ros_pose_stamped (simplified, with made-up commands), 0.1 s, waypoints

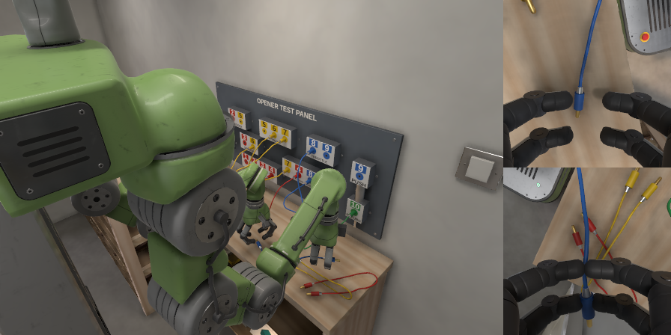R 462 -147 135, -1 -1 -100, 86 51 -1, 0, tips 19 -9 130, 18 5 129, -18 11 131, -18 -12 132. L 442 112 51, 0 1 -100, -95 30 0, 24, tips 19 20 131, 18 -20 131, -18 -20 131, -18 20 131. Base. Camera -51 -495 805, 54 67 -51, 76 -65 -6
right_pose: {position: {x: 0.4620, y: -0.1466, z: 0.1350}, orientation: {x: -0.495, y: -0.869, z: 0.005, w: 0.003}}
right_gripper: {position: 0.0000}
right_thumb: {thumb_x: 0.0185, thumb_y: -0.0087, thumb_z: 0.1297}
right_index: {index_x: 0.0184, index_y: 0.0053, index_z: 0.1290}
right_middle: {middle_x: -0.0184, middle_y: 0.0110, middle_z: 0.1314}
right_ring: {ring_x: -0.0184, ring_y: -0.0116, ring_z: 0.1317}
left_pose: {position: {x: 0.4423, y: 0.1124, z: 0.0515}, orientation: {x: -0.590, y: 0.807, z: 0.004, w: 0.001}}
left_gripper: {position: 0.0244}
left_thumb: {thumb_x: 0.0186, thumb_y: 0.0202, thumb_z: 0.1307}
left_index: {index_x: 0.0184, index_y: -0.0202, index_z: 0.1305}
left_middle: {middle_x: -0.0184, middle_y: -0.0203, middle_z: 0.1306}
left_ring: {ring_x: -0.0184, ring_y: 0.0203, ring_z: 0.1306}
base: {forward: 0.0000, left: 0.0000, turn_left: 0.000}

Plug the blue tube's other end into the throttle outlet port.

right_pose: {position: {x: 0.4622, y: -0.1468, z: 0.1348}, orientation: {x: -0.495, y: -0.869, z: 0.004, w: 0.003}}
right_gripper: {position: 0.0009}
right_thumb: {thumb_x: 0.0185, thumb_y: -0.0007, thumb_z: 0.1243}
right_index: {index_x: 0.0184, index_y: -0.0065, index_z: 0.1213}
right_middle: {middle_x: -0.0184, middle_y: -0.0077, middle_z: 0.1206}
right_ring: {ring_x: -0.0184, ring_y: 0.0076, ring_z: 0.1207}
left_pose: {position: {x: 0.4454, y: 0.0984, z: 0.0043}, orientation: {x: -0.559, y: 0.829, z: 0.000, w: 0.001}}
left_gripper: {position: 0.0245}
left_thumb: {thumb_x: 0.0186, thumb_y: 0.0203, thumb_z: 0.1307}
left_index: {index_x: 0.0184, index_y: -0.0203, index_z: 0.1304}
left_middle: {middle_x: -0.0184, middle_y: -0.0209, middle_z: 0.1305}
left_ring: {ring_x: -0.0184, ring_y: 0.0209, ring_z: 0.1305}
base: {forward: 0.0000, left: 0.0005, turn_left: 0.000}
